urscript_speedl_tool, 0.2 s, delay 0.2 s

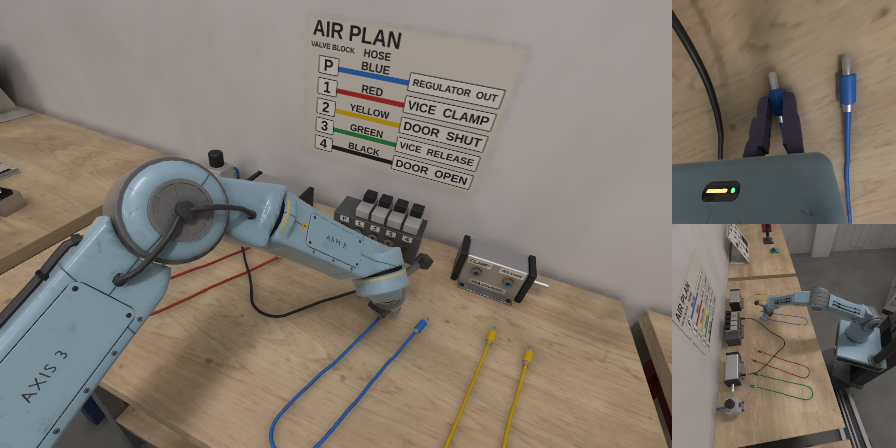R 168 552 459, 35 86 36, 74 -1 -68, 13. Base. Camera 571, 5 60 79, 100 -8 0

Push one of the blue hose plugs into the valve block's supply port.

speedl(in_tool([0.096, -0.129, -0.133, 0.10, 0.01, -0.16]), a=5)
rq_move(255)
set_base([0.000, 0.000, 0.00])
